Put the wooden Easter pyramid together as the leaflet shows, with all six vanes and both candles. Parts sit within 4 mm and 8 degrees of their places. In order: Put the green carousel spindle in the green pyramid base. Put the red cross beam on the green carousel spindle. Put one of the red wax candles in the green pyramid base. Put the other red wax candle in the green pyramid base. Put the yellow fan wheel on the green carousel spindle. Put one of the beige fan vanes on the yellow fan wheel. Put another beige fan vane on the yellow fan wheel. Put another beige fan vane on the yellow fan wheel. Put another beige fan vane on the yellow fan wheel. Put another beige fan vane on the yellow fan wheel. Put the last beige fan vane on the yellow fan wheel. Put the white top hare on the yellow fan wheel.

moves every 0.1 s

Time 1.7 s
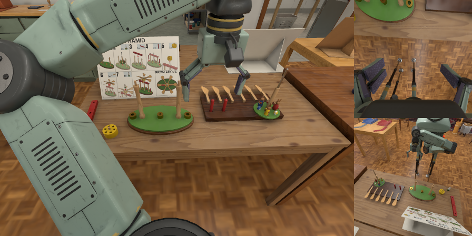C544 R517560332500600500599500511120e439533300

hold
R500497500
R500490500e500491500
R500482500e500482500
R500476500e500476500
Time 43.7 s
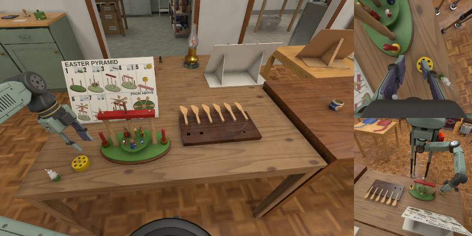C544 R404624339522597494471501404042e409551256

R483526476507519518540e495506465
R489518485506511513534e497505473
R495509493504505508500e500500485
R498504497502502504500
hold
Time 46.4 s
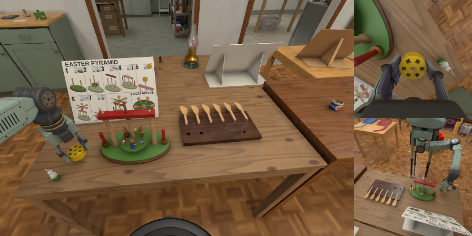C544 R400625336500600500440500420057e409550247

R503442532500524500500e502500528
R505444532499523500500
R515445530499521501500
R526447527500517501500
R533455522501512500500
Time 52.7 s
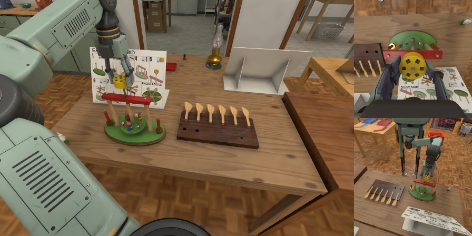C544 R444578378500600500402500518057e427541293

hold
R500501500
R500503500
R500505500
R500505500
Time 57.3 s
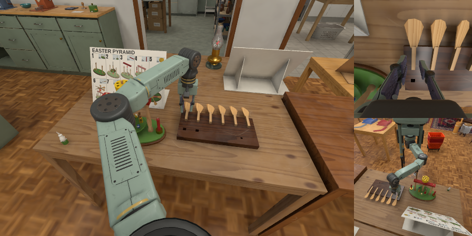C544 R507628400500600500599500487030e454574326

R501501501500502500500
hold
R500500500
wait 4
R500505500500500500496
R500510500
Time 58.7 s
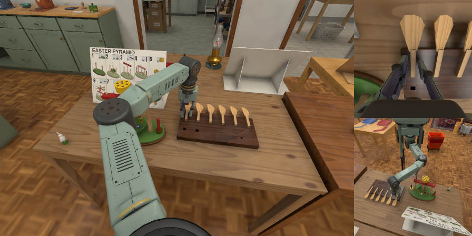C544 R507637400500600500599500486023e454578326

hold
hold
hold
hold
R500499500
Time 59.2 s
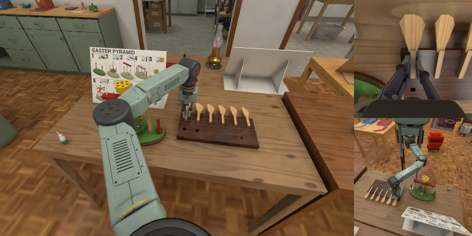C544 R507638400500600501599500486011e454578326

R500493500
R500486500
R500480500500496500500
R499479499499489500500
R498481499499475500500
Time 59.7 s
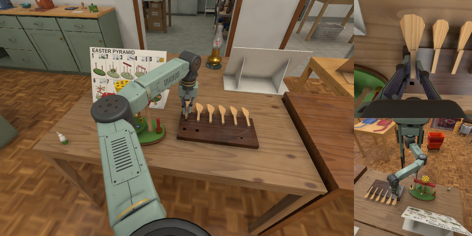C544 R507630399500600500600500493011e454575326

R496484498500463500500
R495486498500456500500
R495487497500455500500
R494487497500453500500
R494487496500452500500e495496497
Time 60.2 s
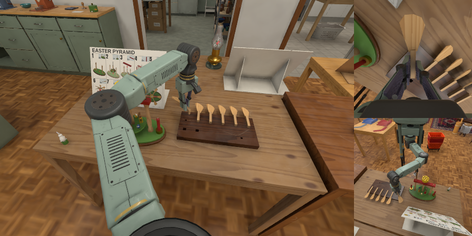C544 R504623398500600500577500564011e452570325

R493487496500453499500
R493487497500454499500
R492485496500452500500
R492484495499453500500
R490483494499453500500
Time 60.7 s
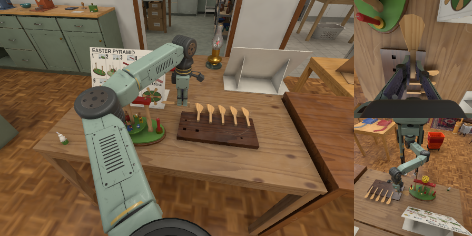C544 R500615396500600500500500600011e449566323

R489482494500454500500
R488479494500452500500
R487477493500453500500
R484475491500453500500
R482473490500453500500
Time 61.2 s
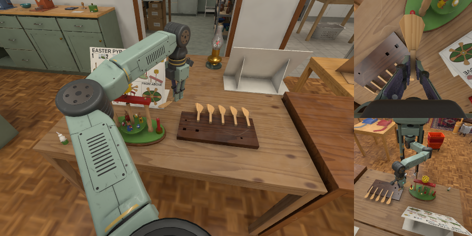C544 R494604392500600500424500565011e444558318

R479472489499453500500
R477471489499453500500
R475472488500453500500
R474472487500453500500
R472473487500454500500
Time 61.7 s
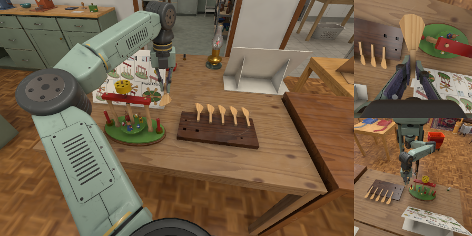C544 R481589386500600500401500485011e438548309

R470473487499453500500
R470475486499453499500
R469476486500453500500e490484479
R469478487500454500500
R470480487500456500500
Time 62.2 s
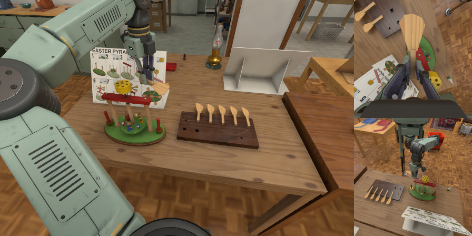C544 R465575378500600501448501415011e433538297

R478486490499467500500
R485491494499478500500
R493496498500490500500
R497499499500496500500
hold
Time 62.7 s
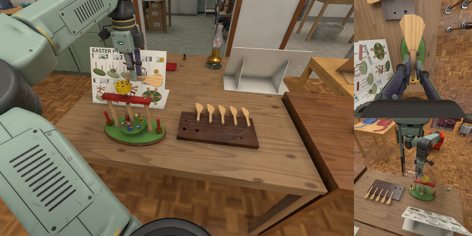C544 R458571375500600500481500402011e431534292

hold
hold
hold
R500500500500499500500
R499501501
R497502501
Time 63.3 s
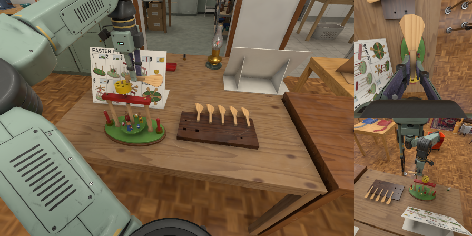C544 R458571375500600500482500402011e431534292

R496503502
R496504502
R497504501
R498505500
R499506500
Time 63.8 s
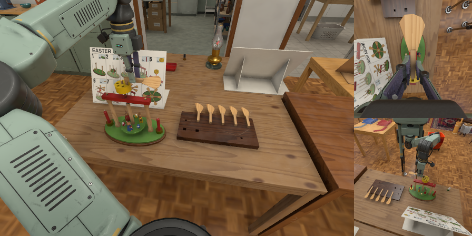C544 R456573376500600500482500402011e431535292

R500506500
R500506500
R500505500
R500505500
R500505500
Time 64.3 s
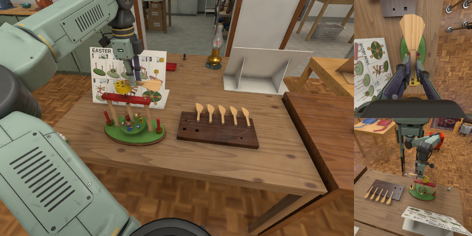C544 R456576376500600500482500402011e430537292

hold
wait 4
R501500500
hold
hold
hold
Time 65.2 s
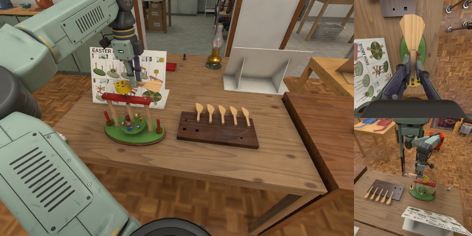C544 R456577376500600500482500402011e430537292

R500499501500500500511
hold
R500500500
hold
R500497500
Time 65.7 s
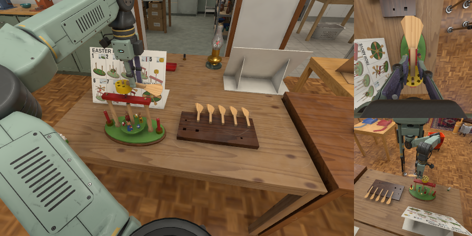C544 R456577376500600500482500402023e430537292

R500490500
R501485501500503501500
R503486502500509501500
R507488506500520501500
R512489510501533501500
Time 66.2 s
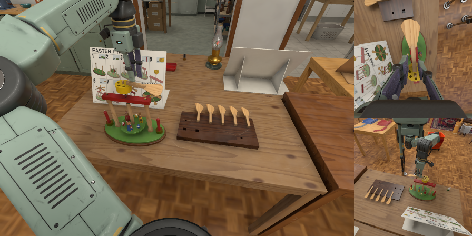C544 R458570377499600500468500405023e433535294

R516491512501542501500
R517493513501546501500
R517495512501547501500
R518497512501548501500
R519499512500548501500
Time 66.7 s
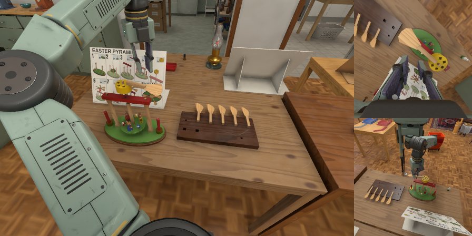C544 R466567384499600502409500460023e438538303

R518500511499548500500
R518502511499548500500
R518504510498547500500
R520507509498548501508
R520510508498547502500
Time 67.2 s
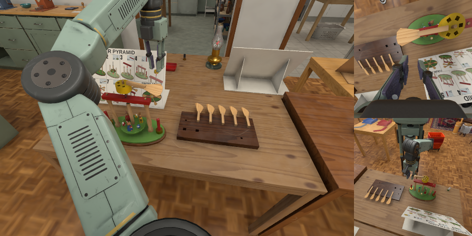C544 R476568389500600499410500544024e446542312

R520513508497548503500
R520516507497547505500
R521519506497548506500
R522523505497548507500
R522527504499546507500
